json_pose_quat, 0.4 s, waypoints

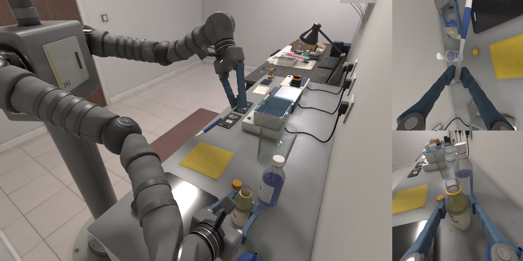R 694 -361 78, 55 76 -34, 81 -59 0, 48. L 689 -145 251, 24 -60 -76, -45 62 -64, 11. Camera 602 -687 526, -6 82 -56, 100 7 -2
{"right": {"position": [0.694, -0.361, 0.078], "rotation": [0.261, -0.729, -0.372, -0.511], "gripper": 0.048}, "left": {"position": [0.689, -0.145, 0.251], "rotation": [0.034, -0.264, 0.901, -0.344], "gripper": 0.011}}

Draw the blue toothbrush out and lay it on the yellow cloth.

{"right": {"gripper": 0.039}, "left": {"position": [0.638, -0.076, 0.161], "rotation": [-0.064, -0.564, 0.788, -0.237], "gripper": 0.000}}
